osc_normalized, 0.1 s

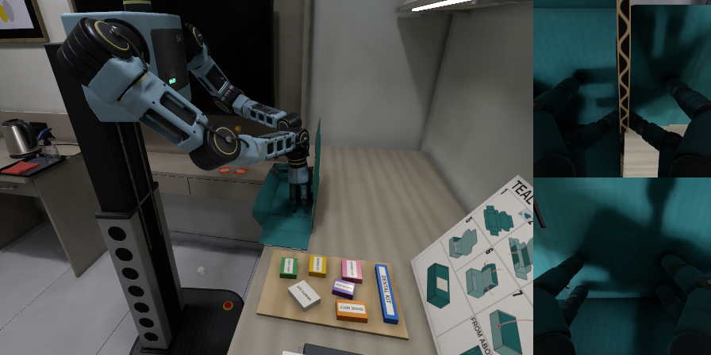R 455 60 870, 13 -2 -99, 15 99 0, 79, tips 18 -47 132, 19 48 131, -19 48 131, -19 -48 131. L 456 213 871, 21 -3 -98, 15 99 0, 87, tips 18 52 131, 19 -51 131, -19 -6 124, -19 7 125. Base. Camera 420 -767 1389, -9 88 -46, 100 8 -2

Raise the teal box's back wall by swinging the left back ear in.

[0.001, -0.001, 0.043, 0.000, 0.000, 0.000, -0.38, 0.000, 0.000, 0.000, 0.000, 0.000, 0.000, 0.000, 0.000, 0.000, 0.000, 0.000, 0.000, 0.002, 0.004, 0.004, -0.001, -0.077, -0.002, -0.55, 0.000, 0.000, 0.000, 0.000, 0.000, 0.000, 0.000, 0.000, 0.000, 0.000, 0.000, 0.000, 0.000, 0.000, 0.000]
